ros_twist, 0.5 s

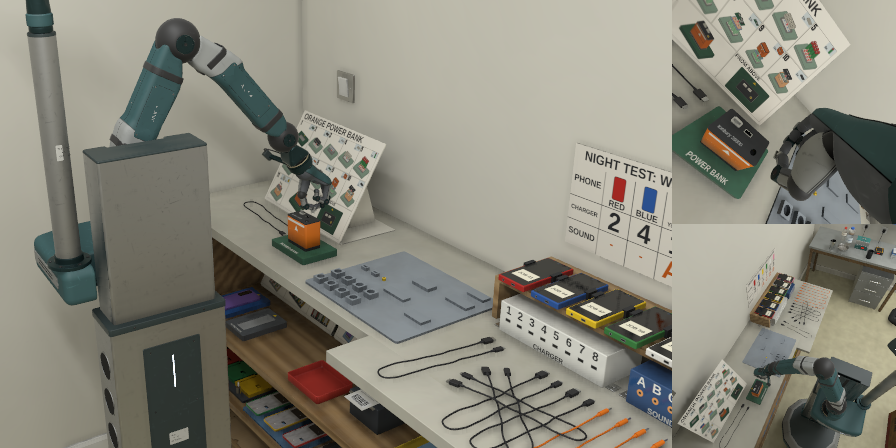R 43 -489 134, -6 10 -99, 3 -99 -10, 0, tips 18 38 105, 20 53 106, 6 45 62. Base. Camera -1753 601 960, 78 -50 -38, -54 -84 0

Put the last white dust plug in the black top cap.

twist: {linear: {x: 0.000, y: 0.000, z: 0.000}, angular: {x: 0.00, y: 0.00, z: 0.00}}
gripper: {position: 0.000}
thumb: {thumb_x: 0.000, thumb_y: 0.000, thumb_z: 0.000}
index: {index_x: 0.000, index_y: 0.000, index_z: 0.000}
middle: {middle_x: 0.000, middle_y: 0.000, middle_z: 0.000}
cmd_vel: {linear: {x: 0.092, y: 0.000}, angular: {z: 0.001}}
